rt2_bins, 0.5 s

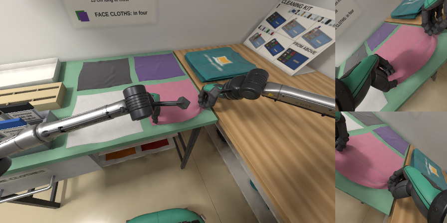R 510 -239 815, 1 9 -100, 98 18 3, 0, tips 16 48 119, 21 60 124, 4 57 123, -12 58 122, -28 60 109. L 488 -40 816, 3 -7 -100, -99 16 -5, 20, tips 15 -24 124, 21 -59 125, 4 -59 125, -13 -58 122, -28 -59 110. Base. Head -10 38. Camera 173 -15 1218, 63 -14 -76, -17 -98 4

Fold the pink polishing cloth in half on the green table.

0 131 128 128 128 128 128 255 128 130 127 128 125 127 129 127 127 128 126 128 129 126 128 131 128 128 128 127 128 255 130 104 119 127 142 124 129 137 126 128 131 128 128 131 128 128 128 128 128 128
